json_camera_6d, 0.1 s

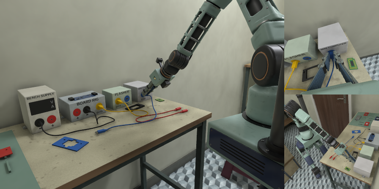R 24 -13 1038, -46 47 75, 77 -21 61, 15. Camera 340, -4 -96 -28
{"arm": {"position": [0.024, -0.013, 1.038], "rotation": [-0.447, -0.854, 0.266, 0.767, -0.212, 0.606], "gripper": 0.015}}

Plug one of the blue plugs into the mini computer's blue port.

{"arm": {"position": [0.023, -0.013, 1.038], "rotation": [-0.446, -0.855, 0.265, 0.767, -0.212, 0.605], "gripper": 0.025}}
